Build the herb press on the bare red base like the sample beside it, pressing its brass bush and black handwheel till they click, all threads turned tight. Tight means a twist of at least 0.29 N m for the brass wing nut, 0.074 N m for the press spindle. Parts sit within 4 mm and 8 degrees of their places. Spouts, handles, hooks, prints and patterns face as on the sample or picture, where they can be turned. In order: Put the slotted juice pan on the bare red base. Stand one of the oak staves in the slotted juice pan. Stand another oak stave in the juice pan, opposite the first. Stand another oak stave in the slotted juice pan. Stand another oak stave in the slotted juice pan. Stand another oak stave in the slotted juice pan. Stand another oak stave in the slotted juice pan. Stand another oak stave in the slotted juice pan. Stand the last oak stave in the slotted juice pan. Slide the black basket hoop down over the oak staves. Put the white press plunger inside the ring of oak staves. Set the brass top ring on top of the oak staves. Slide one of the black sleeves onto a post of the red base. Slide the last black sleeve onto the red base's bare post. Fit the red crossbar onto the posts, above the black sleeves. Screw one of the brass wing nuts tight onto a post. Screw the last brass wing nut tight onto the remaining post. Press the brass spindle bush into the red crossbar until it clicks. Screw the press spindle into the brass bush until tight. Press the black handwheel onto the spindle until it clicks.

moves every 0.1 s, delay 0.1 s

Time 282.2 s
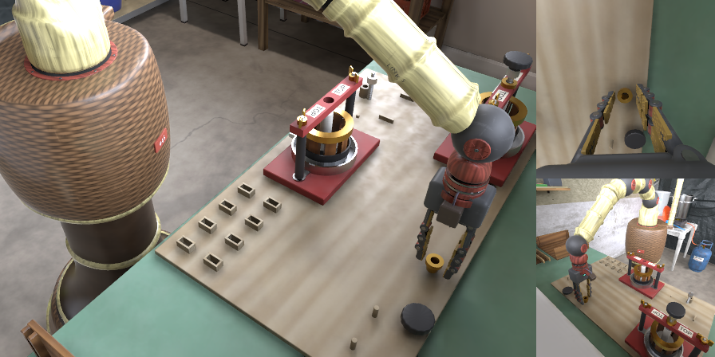C543 R574681388501600500582499443043e491559429

hold
hold
hold
hold
hold
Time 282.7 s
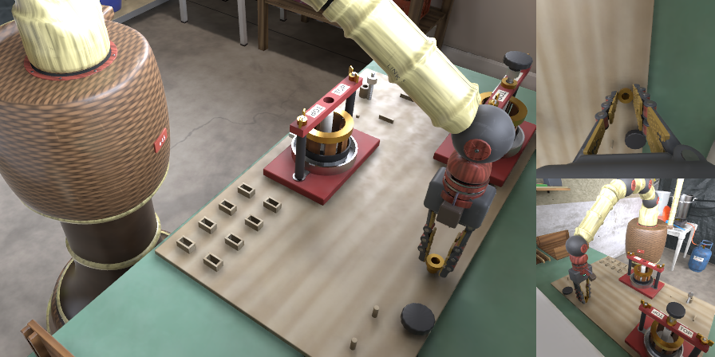C543 R574681388501600500582500443030e492559429

hold
hold
R498494501
R497489503
R494481510
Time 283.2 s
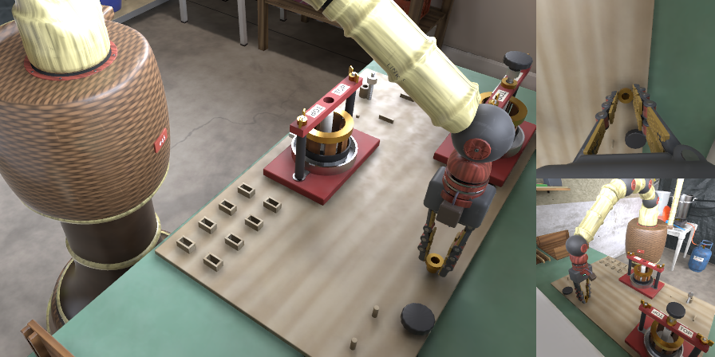C543 R574680388501600500582500443029e491559429

R489476518
R483472527
R479472535
R477473540
R476474540
